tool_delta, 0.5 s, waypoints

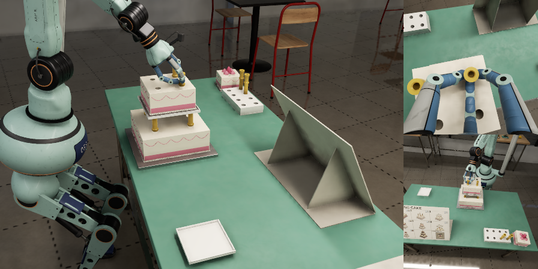R -71 508 1266, 56 83 3, -31 24 -92, 12, tips 0 -17 145, 15 8 146, -8 3 142. Base. Camera 779, 1 50 87, 100 -1 0

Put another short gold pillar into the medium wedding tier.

R499500501500500500520t500491501i507505500m488508504 B500500500
